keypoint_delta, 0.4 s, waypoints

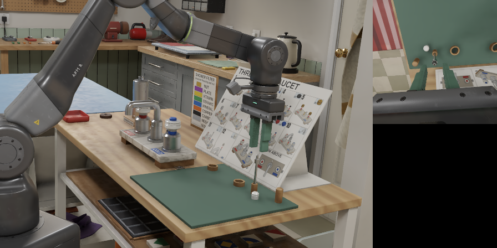R 200 357 1233, 0 100 -1, -49 0 87, 31. Base. Camera 495, 1 25 97, 100 -6 0

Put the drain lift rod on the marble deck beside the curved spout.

R499539499500501499500501499 B500500500
